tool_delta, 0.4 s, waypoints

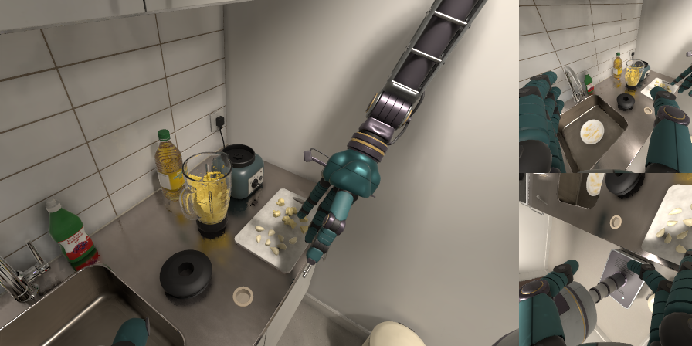R 157 532 410, -43 78 -46, 16 57 80, 110, tips 0 -76 232, 37 163 208, 0 62 234, -37 163 208. L -228 302 76, -25 25 93, 97 6 24, 202, tips 0 120 232, 37 -117 234, 0 -117 234, -37 -117 234. Camera 740, 3 63 78, 100 -5 0

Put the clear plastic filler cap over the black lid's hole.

R497500588473480494501t500505500i500501498m500506500r500501498 L499497496500500500500
